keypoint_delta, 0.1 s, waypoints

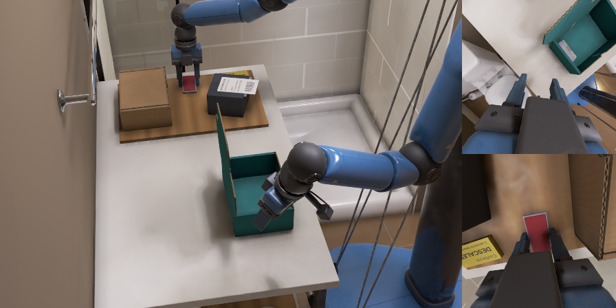R -170 1180 1768, 1 99 -10, -100 0 -8, 43. L 50 1025 1008, -31 91 27, 67 1 74, 50. Base. Camera 2057, -2 64 77, 100 3 0

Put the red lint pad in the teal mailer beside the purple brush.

R500485500496500499504500501 L500500500500500500501500500 B500500500
